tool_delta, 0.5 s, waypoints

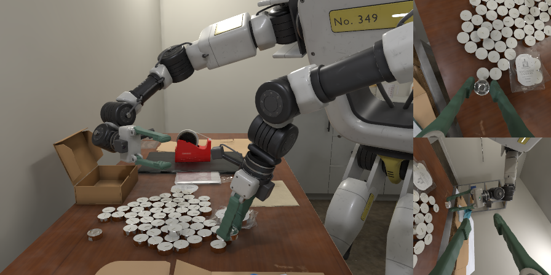R -113 224 790, 75 0 -66, 2 -100 3, 54. L 49 369 669, -31 92 22, 57 -1 82, 36. Camera 439, 0 23 97, 100 1 0

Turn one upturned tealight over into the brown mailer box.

R500500500 L533496449496567504495
